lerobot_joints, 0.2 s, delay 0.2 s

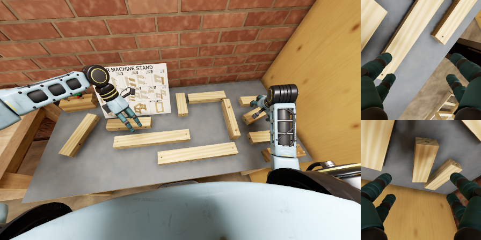R joints -2 21 19 116 4 -98 -42, 425 -467 936, 29 -37 -88, 87 48 9, 84, tips 18 -50 131, 19 50 131, -19 50 131, -19 -50 131. L joints 86 49 -99 96 109 -81 81, 419 176 967, -31 -24 -92, -73 -56 40, 84, tips 19 50 131, 19 -50 131, -19 -49 131, -19 50 131. Torso joints 765. Base. Camera 113 -3 1450, 51 -7 -86, -13 -99 0
{"right_j1.pos": -1.5, "right_j2.pos": 20.8, "right_j3.pos": 19.0, "right_j4.pos": 116.3, "right_j5.pos": 4.3, "right_j6.pos": -98.2, "right_j7.pos": -41.7, "right_grip.pos": 75, "right_thumb_x.pos": 18.5, "right_thumb_y.pos": -50.0, "right_thumb_z.pos": 131.0, "right_index_x.pos": 18.6, "right_index_y.pos": 50.1, "right_index_z.pos": 130.9, "right_middle_x.pos": -18.6, "right_middle_y.pos": 49.9, "right_middle_z.pos": 131.1, "right_ring_x.pos": -18.6, "right_ring_y.pos": -49.9, "right_ring_z.pos": 131.0, "left_j1.pos": 85.6, "left_j2.pos": 48.9, "left_j3.pos": -98.9, "left_j4.pos": 95.8, "left_j5.pos": 109.3, "left_j6.pos": -81.5, "left_j7.pos": 81.0, "left_grip.pos": 75, "left_thumb_x.pos": 18.7, "left_thumb_y.pos": 50.1, "left_thumb_z.pos": 131.0, "left_index_x.pos": 18.6, "left_index_y.pos": -49.6, "left_index_z.pos": 131.0, "left_middle_x.pos": -18.6, "left_middle_y.pos": -49.5, "left_middle_z.pos": 131.1, "left_ring_x.pos": -18.6, "left_ring_y.pos": 49.8, "left_ring_z.pos": 130.9, "t1.pos": 764.8, "forward.pos": 0.0, "left.pos": 0.0, "turn_left.pos": 0.0}

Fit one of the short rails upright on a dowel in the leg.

{"right_j1.pos": -2.2, "right_j2.pos": 20.7, "right_j3.pos": 19.2, "right_j4.pos": 117.5, "right_j5.pos": 4.3, "right_j6.pos": -98.7, "right_j7.pos": -41.6, "right_grip.pos": 75, "right_thumb_x.pos": 18.4, "right_thumb_y.pos": -49.6, "right_thumb_z.pos": 131.5, "right_index_x.pos": 18.6, "right_index_y.pos": 49.6, "right_index_z.pos": 131.4, "right_middle_x.pos": -18.6, "right_middle_y.pos": 49.7, "right_middle_z.pos": 131.4, "right_ring_x.pos": -18.6, "right_ring_y.pos": -49.6, "right_ring_z.pos": 131.3, "left_j1.pos": 85.8, "left_j2.pos": 49.9, "left_j3.pos": -98.9, "left_j4.pos": 97.0, "left_j5.pos": 109.1, "left_j6.pos": -81.3, "left_j7.pos": 81.2, "left_grip.pos": 75, "left_thumb_x.pos": 18.7, "left_thumb_y.pos": 50.3, "left_thumb_z.pos": 131.0, "left_index_x.pos": 18.6, "left_index_y.pos": -49.7, "left_index_z.pos": 131.0, "left_middle_x.pos": -18.6, "left_middle_y.pos": -49.6, "left_middle_z.pos": 131.1, "left_ring_x.pos": -18.6, "left_ring_y.pos": 49.6, "left_ring_z.pos": 130.9, "t1.pos": 764.7, "forward.pos": 69.9, "left.pos": -59.9, "turn_left.pos": 0.1}
